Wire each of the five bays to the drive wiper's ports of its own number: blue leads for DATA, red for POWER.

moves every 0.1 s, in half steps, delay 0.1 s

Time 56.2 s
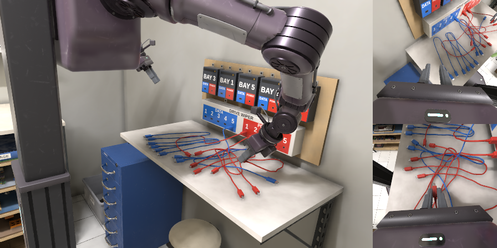C519 R550597459461580545576500565010e545500371 L467554567561579492486500401023e361473541

R516492512500556500500
R515490514503556500500
R515490514503554500500
R516492512500554500500
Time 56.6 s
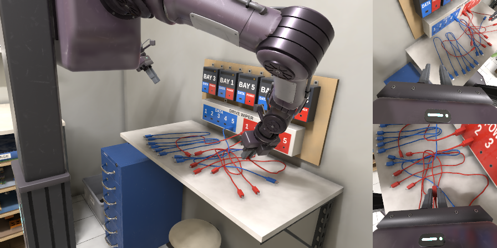C519 R554595463483580558596500528010e540501361 L467554567561579492487500401023e361473541

R516492515500554500500e495500491
R516492515501554498500
R517492513501554498500
R515492514500554500500
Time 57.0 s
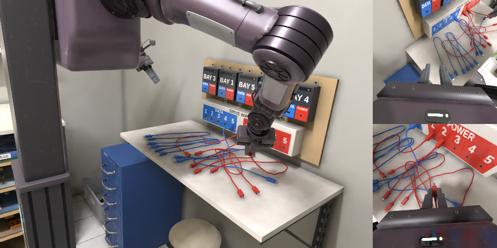C519 R558593466509580560599500486011e539502359 L467554567561579492487500401023e361473541

R515490514501556498500
R515492514501556498500
R517492513501554498500
R517494513500550500500
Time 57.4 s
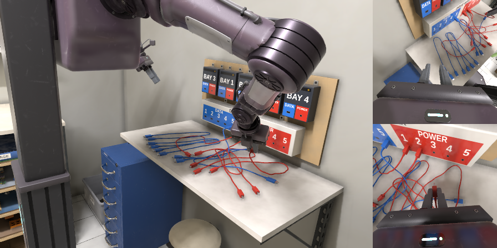C519 R561592469533579551584500446011e538507361 L467554567561579492487500401023e361473541

R517496513500544500500
R514500511500530500500e504520534
R511502506500516500500
R506500502501508498500
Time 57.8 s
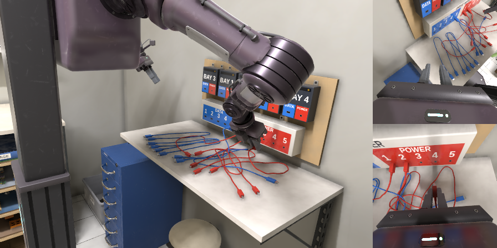C519 R565591473548579539563500422011e538513369 L467555568561579492487500401023e361473541

hold
R500500497
hold
hold
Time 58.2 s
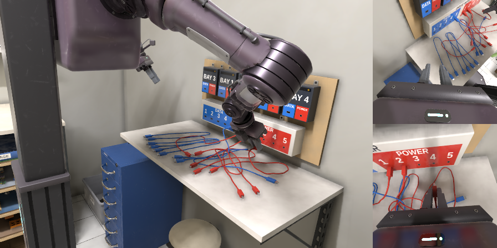C519 R566591473549579537560500420011e539513370 L467554567561579492487500401023e361473541

hold
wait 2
R518498509499500502500
R537498521498500503500
R542498527
